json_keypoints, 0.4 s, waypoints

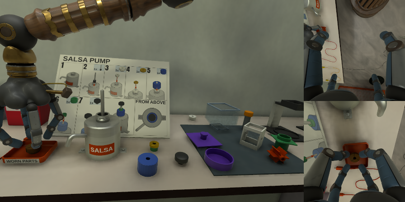R 617 312 811, 1 0 -100, -30 96 0, 48, tips 0 -34 179, 34 0 179, 0 34 178, -34 0 179. L 338 481 1086, 8 -3 -100, -91 -40 -6, 195, tips 0 110 179, 110 0 179, 0 -110 179, -110 0 179. Base. Camera 103 217 1062, 83 -48 -28, -48 -87 7
{"right": {"points": [616.3, 311.4, 930.5, 627.4, 279.3, 810.5, 607.2, 344.4, 810.6], "thumb": [0.0, -33.9, 178.7], "index": [33.7, 0.0, 178.5], "middle": [-0.3, 33.9, 178.5], "ring": [-33.6, 0.0, 178.5]}, "left": {"points": [329.0, 484.8, 1205.2, 239.9, 437.5, 1079.4, 436.9, 523.9, 1091.9], "thumb": [0.0, 109.8, 178.8], "index": [109.9, 0.0, 178.8], "middle": [0.0, -109.9, 178.8], "ring": [-109.9, 0.0, 178.8]}, "base": [0.0, 0.0, 0.000]}

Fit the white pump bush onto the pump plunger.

{"right": {"points": [594.7, 284.1, 1069.6, 616.0, 259.9, 948.9, 610.5, 328.6, 954.0], "thumb": [0.0, -33.7, 178.6], "index": [34.7, 0.0, 178.4], "middle": [-0.3, 34.2, 178.6], "ring": [-34.1, 0.0, 178.6]}, "left": {"points": [329.0, 484.7, 1205.1, 240.0, 437.3, 1079.3, 436.9, 523.8, 1091.8]}, "base": [0.0, -0.1, 0.000]}
